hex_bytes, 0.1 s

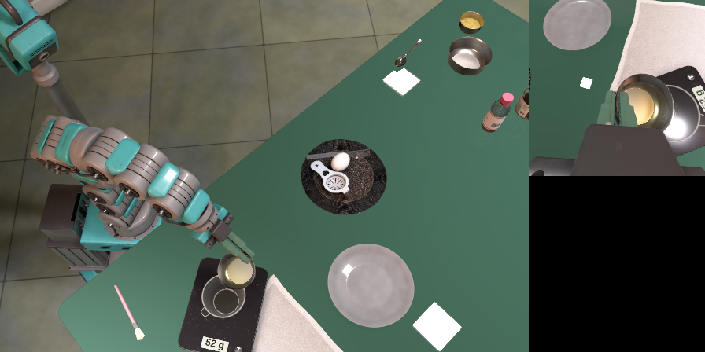R -80 1054 357, 55 79 -28, -59 12 -80, 5. Camera 1945, -3 89 46, 100 4 0

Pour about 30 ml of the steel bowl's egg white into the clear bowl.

80182B7FB7F980180FFFF
